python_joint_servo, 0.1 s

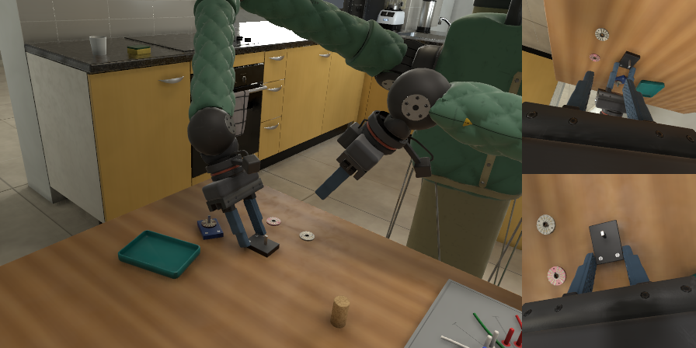R joints -53 133 32 104 144 -42 109, 770 -288 17, 3 50 -86, 100 -6 0, 40. L joints 89 24 -82 105 94 -65 -5, 709 -172 137, 4 -54 -84, 100 7 0, 44. Torso joints 503. Camera 1317 59 455, -77 -47 -43, -55 83 6
right.servo_j([-0.923, 2.314, 0.558, 1.811, 2.507, -0.736, 1.903])
right.gripper.move(0.040)
left.servo_j([1.555, 0.415, -1.426, 1.835, 1.636, -1.131, -0.095])
left.gripper.move(0.044)
torso.move(0.503)

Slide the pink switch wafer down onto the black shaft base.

right.servo_j([-0.912, 2.313, 0.558, 1.812, 2.508, -0.745, 1.907])
right.gripper.move(0.030)
left.servo_j([1.553, 0.396, -1.431, 1.829, 1.623, -1.127, -0.080])
